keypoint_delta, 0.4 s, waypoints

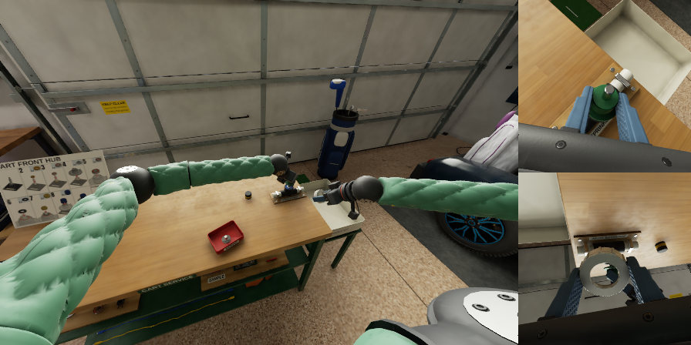R 264 543 519, -40 73 55, -83 -3 -56, 55. L 158 585 673, 40 80 45, 75 0 -67, 30. Head -14 38. Camera 698, 0 62 78, 100 0 0

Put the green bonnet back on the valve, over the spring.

R499500500492499494509499505 L484530483516470528526470519 E500500
